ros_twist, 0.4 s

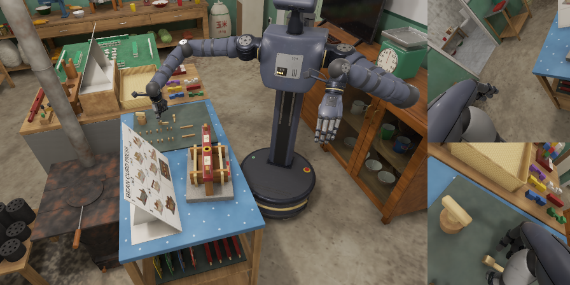R 363 -633 58, 19 9 -98, -89 -41 -21, 21, tips 15 22 124, 15 72 125, 6 44 74, -10 40 66, -21 39 60. L 520 200 297, 0 0 -100, -100 0 0, 96, tips 15 12 123, 21 -106 124, 4 -106 125, -13 -107 122, -28 -104 102. Base. Camera 1402 176 957, -68 -32 -65, -38 92 -5

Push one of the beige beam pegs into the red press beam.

right_twist: {linear: {x: 0.002, y: -0.001, z: -0.041}, angular: {x: 0.00, y: 0.00, z: 0.00}}
right_gripper: {position: 0.011}
right_thumb: {thumb_x: 0.001, thumb_y: 0.021, thumb_z: 0.000}
right_index: {index_x: 0.001, index_y: -0.016, index_z: 0.000}
right_middle: {middle_x: 0.000, middle_y: 0.000, middle_z: 0.000}
right_ring: {ring_x: 0.000, ring_y: 0.000, ring_z: 0.000}
right_little: {little_x: 0.000, little_y: 0.000, little_z: 0.000}
left_twist: {linear: {x: 0.000, y: 0.000, z: 0.000}, angular: {x: 0.00, y: 0.00, z: 0.00}}
left_gripper: {position: 0.096}
left_thumb: {thumb_x: 0.000, thumb_y: 0.000, thumb_z: 0.000}
left_index: {index_x: 0.000, index_y: 0.000, index_z: 0.000}
left_middle: {middle_x: 0.000, middle_y: 0.000, middle_z: 0.000}
left_ring: {ring_x: 0.000, ring_y: 0.000, ring_z: 0.000}
left_little: {little_x: 0.000, little_y: 0.000, little_z: 0.000}
cmd_vel: {linear: {x: 0.000, y: 0.000}, angular: {z: 0.000}}
